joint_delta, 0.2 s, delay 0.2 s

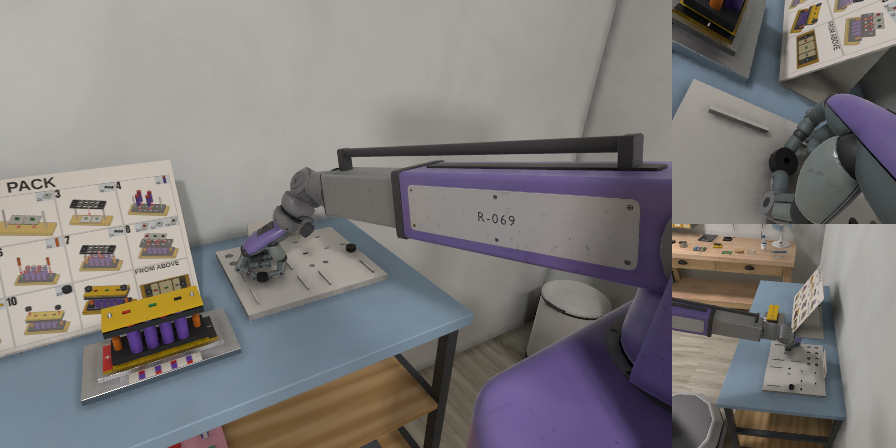R joints -6 77 174 37 -63 -75, 711 178 839, 0 0 -100, 37 93 0, 5, tips 17 29 104, 18 64 104, 6 34 83, -8 30 75, -17 31 66. Torso joints 691. Base. Camera -9 408 1317, 79 -45 -42, -50 -87 0

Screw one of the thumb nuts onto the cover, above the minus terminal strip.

R469542484493448500495t501508497i502491496m501498493r500498494l502499493 B500500500
